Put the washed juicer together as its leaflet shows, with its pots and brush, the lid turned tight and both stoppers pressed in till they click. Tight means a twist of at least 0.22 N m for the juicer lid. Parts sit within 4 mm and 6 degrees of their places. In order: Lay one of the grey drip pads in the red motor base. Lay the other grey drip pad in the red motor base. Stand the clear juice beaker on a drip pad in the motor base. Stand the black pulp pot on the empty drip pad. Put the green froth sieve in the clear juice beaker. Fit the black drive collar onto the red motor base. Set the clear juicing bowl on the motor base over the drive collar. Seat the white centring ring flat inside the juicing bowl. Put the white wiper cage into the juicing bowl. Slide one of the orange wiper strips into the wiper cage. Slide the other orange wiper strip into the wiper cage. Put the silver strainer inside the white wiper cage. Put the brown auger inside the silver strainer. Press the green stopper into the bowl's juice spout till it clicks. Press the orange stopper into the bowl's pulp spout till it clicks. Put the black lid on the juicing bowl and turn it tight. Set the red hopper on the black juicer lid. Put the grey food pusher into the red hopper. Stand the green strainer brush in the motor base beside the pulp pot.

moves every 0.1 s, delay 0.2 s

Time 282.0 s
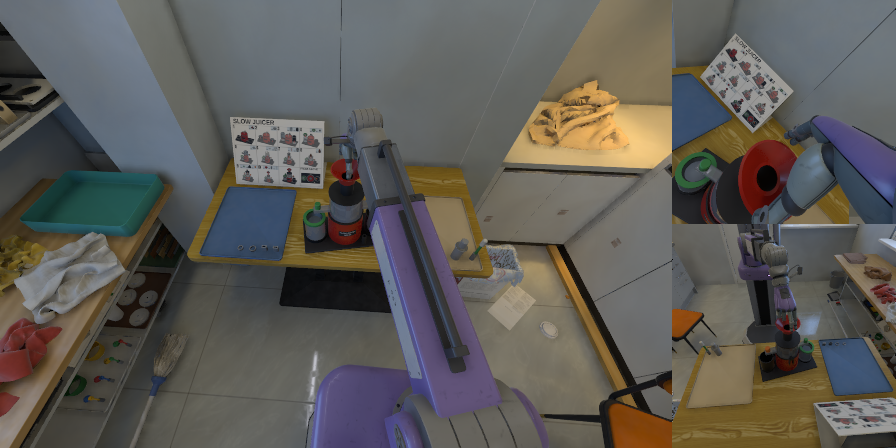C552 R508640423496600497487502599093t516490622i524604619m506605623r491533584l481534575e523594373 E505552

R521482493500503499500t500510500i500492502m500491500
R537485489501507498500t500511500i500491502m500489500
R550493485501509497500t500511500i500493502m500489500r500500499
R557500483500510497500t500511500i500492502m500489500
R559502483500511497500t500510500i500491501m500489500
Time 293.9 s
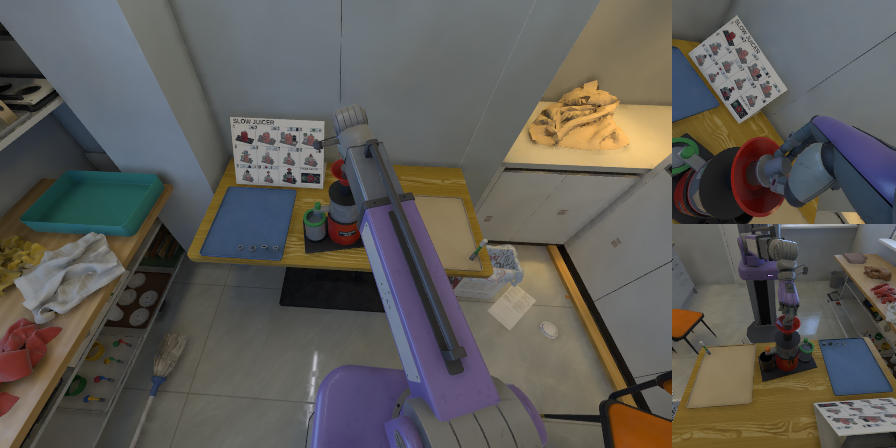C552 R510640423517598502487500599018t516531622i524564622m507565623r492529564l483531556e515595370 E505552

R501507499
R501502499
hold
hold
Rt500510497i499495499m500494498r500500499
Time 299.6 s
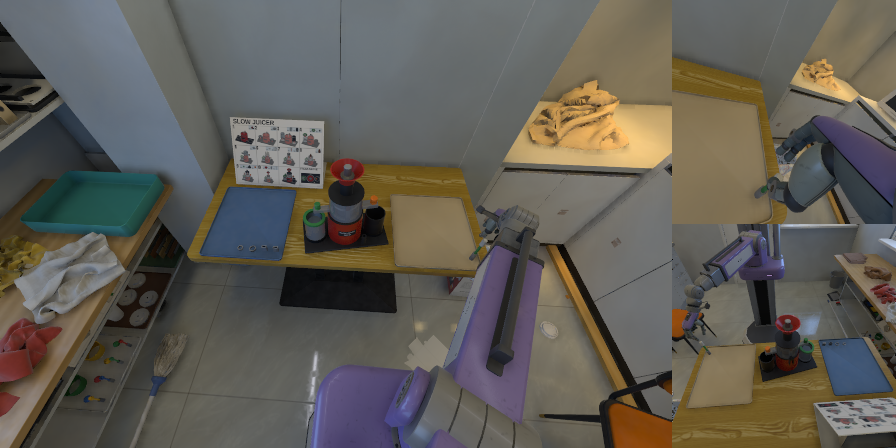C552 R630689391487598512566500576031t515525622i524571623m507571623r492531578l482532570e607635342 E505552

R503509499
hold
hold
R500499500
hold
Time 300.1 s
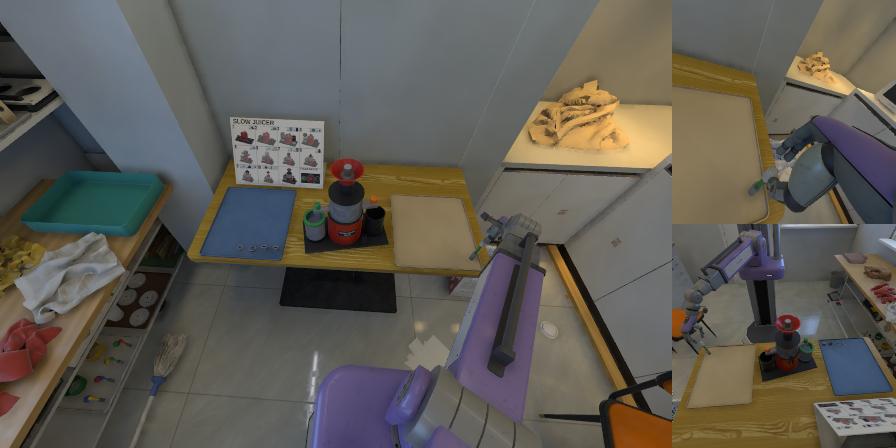C552 R633693391487598511567500574031t515525622i524571623m507571623r492531578l482532570e609639342 E505552

hold
hold
hold
R499500500
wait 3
R499507500
R499515500
R500518500
R500516500
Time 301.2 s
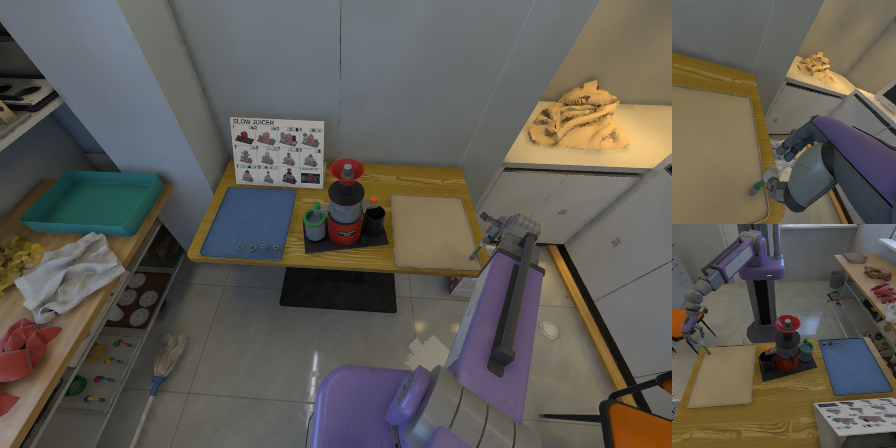C552 R632695391487598511567500574031t515525622i524571623m507571623r492531578l482532570e609641342 E505552

R500512500
R500508500501500499500
R500504499
R500501499
hold
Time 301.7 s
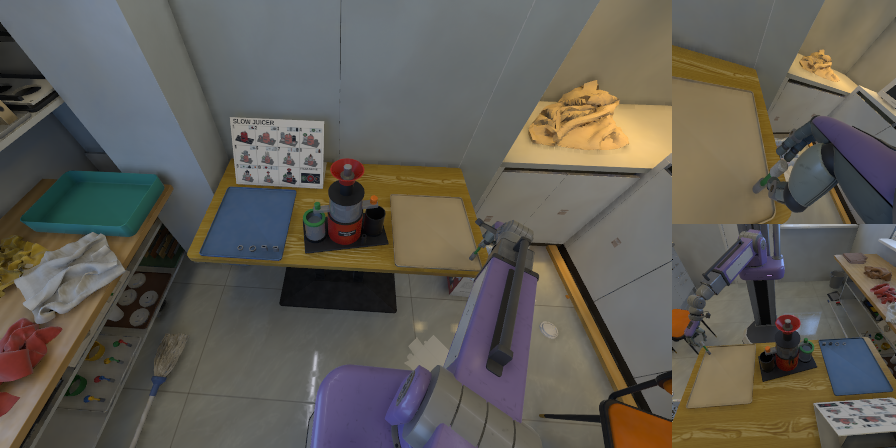C552 R632701391487598512567499574031t515525622i524571623m507571623r492531578l482532570e609646342 E505552

R500499500
hold
Rt500502500i500498500m500497500
Rt500504500i500497500m500495500
Ri500497500
Rt500503500i500497500m500495500
Rt499503500i500497500m500495500
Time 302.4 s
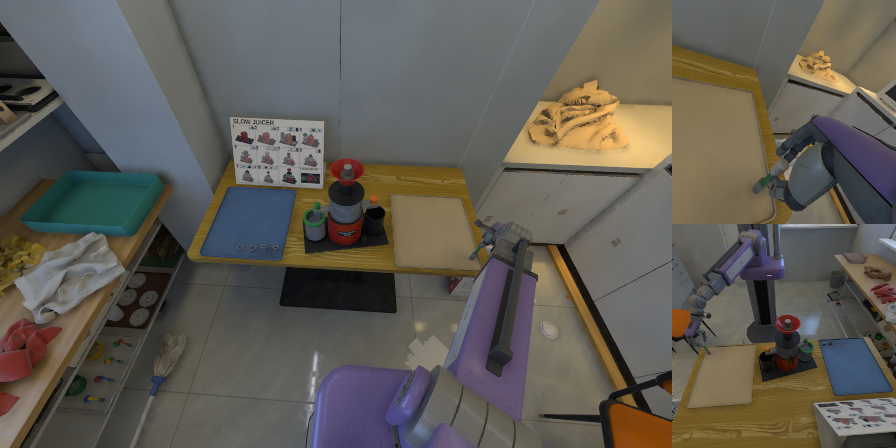C552 R632701391488598512567499574025t516528622i524568623m507567623r492531578l482532570e609646342 E505552

Rt499503500i500497500m500495500
Rt500503500i500496500m500495500
Rt500503500i500496500m500495500
Rt500503500i500496500m500495500
Rt500499500i500496499m499500500
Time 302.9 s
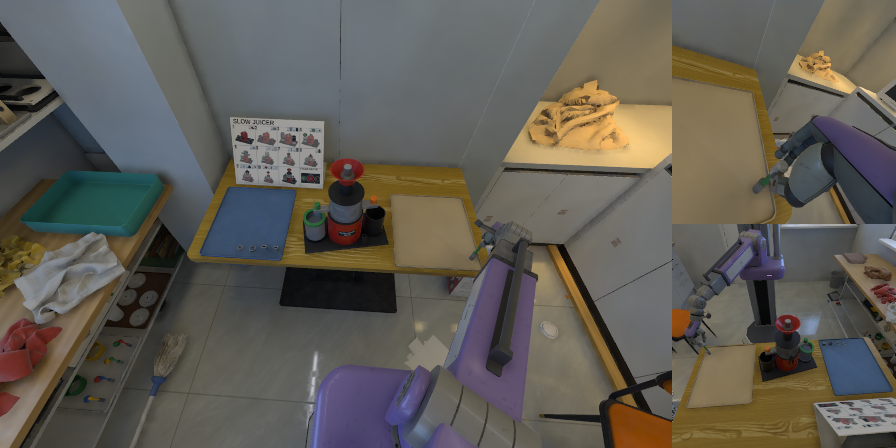C552 R632701391488598512567499574015t515531622i524563623m507560623r492531578l482532570e609646342 E505552

Ri500496499
Rm500501499
Ri500500501
hold
hold
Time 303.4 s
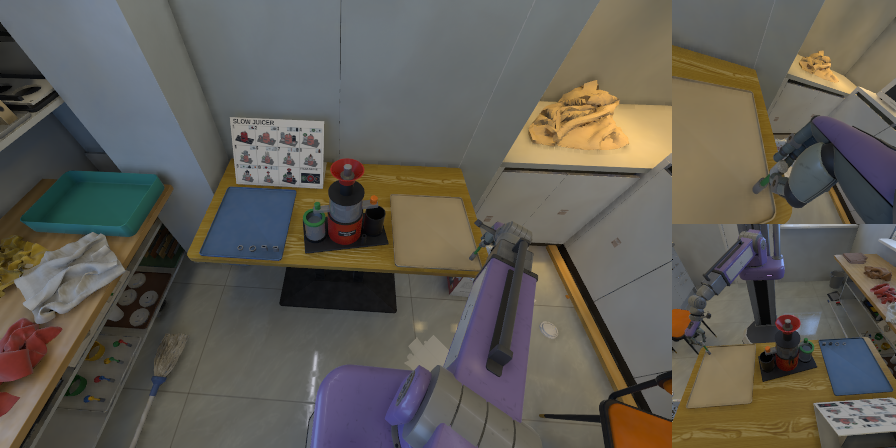C552 R632701391488598512567499574014t515530622i524559622m506560623r492531578l482532570e609646342 E505552

Ri500497499
Ri500496499
hold
Ri500502500
hold
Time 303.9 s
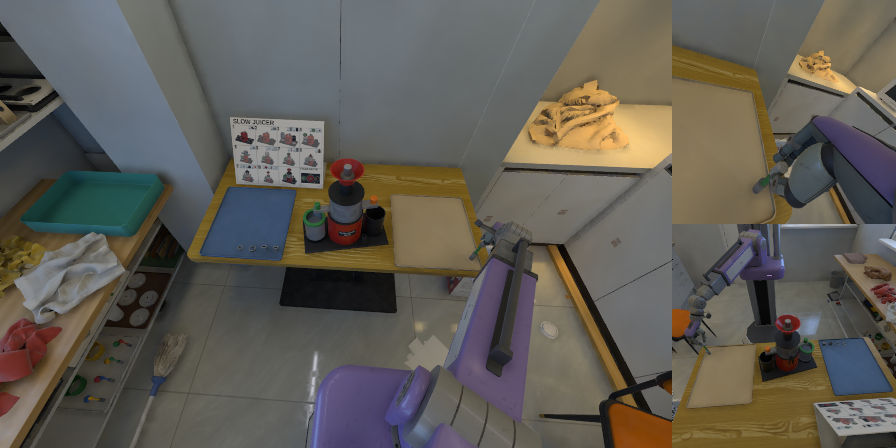C552 R632701391488598512567499574013t515530622i524557622m506560623r492531578l482532570e609646342 E505552

hold
Ri500502501
hold
hold
Ri500498499
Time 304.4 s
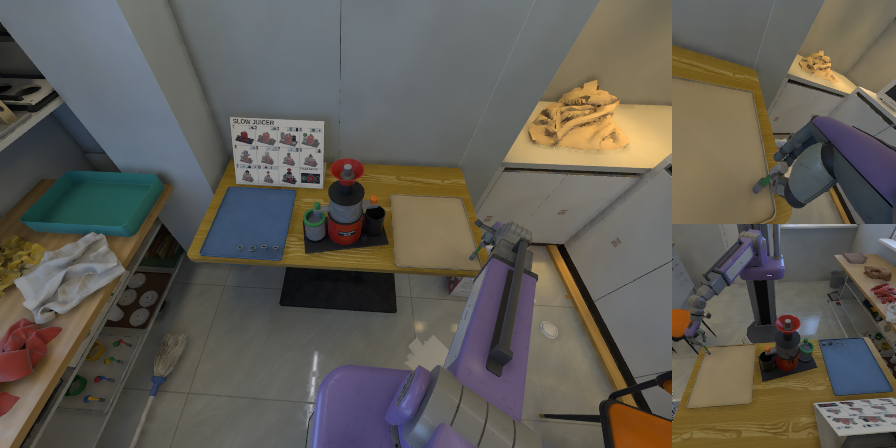C552 R632701391488598512567499574015t515530622i524560622m506560623r492531578l482532570e609646342 E505552

Ri500496499
Ri500498499
Ri500501500
hold
Ri500502501
hold
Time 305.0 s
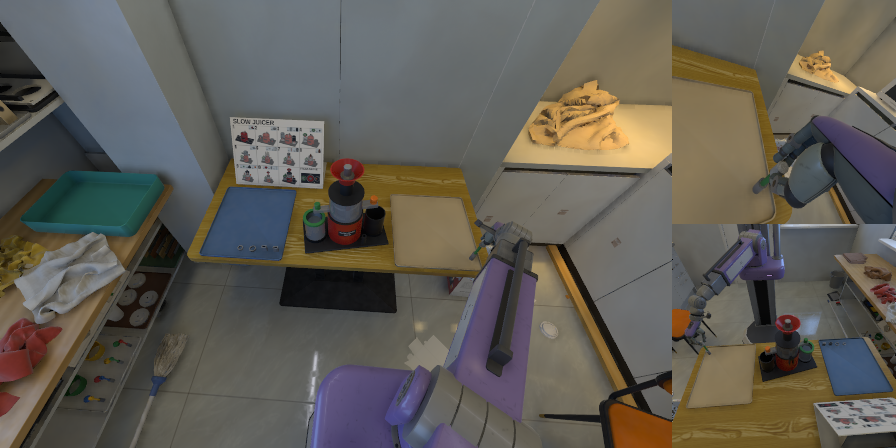C552 R632701391488598512567499574014t515530622i524559622m506560623r492531578l482532570e609646342 E505552

hold
Ri500498499
Ri500496499
Ri500498499
Ri500502500
Ri500502501
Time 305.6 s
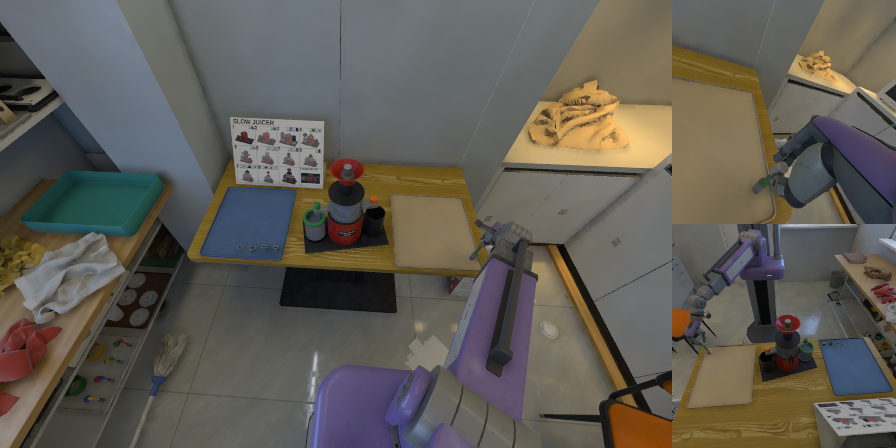C552 R632701391488598512567499574013t515530622i524557621m506560623r492531578l482532570e609646342 E505552

Ri500503501
hold
Ri500498499
Ri500496499
Ri500498499
Ri500502500
hold
Ri500502501
